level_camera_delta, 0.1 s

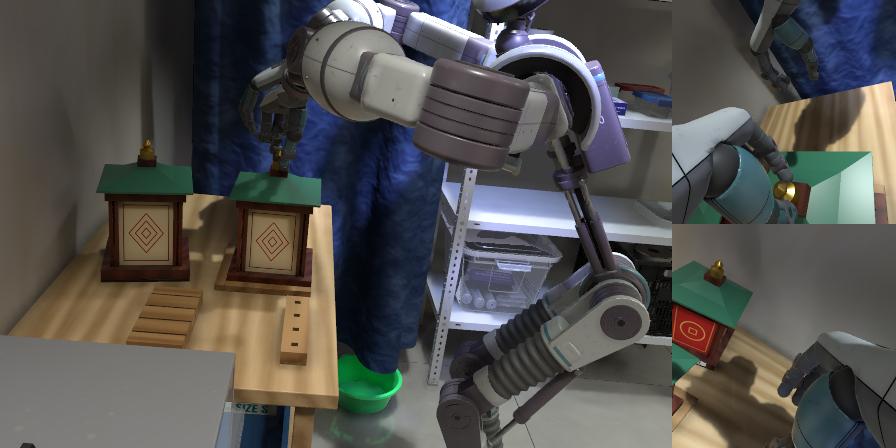R -121 349 1513, 0 100 0, -100 0 -2, 52, tips 21 22 153, 30 94 155, 6 94 154. L -78 356 1282, -2 100 1, 60 2 -80, 9, tips 18 -37 154, 29 -78 155, 9 -55 88. Base. Camera 1410, 4 35 93, 100 -10 0

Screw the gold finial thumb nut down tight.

R500500500500500500501t500500500i500500500m500500500 L500500500500500500491t494483498i504514497m500500499 B500500500
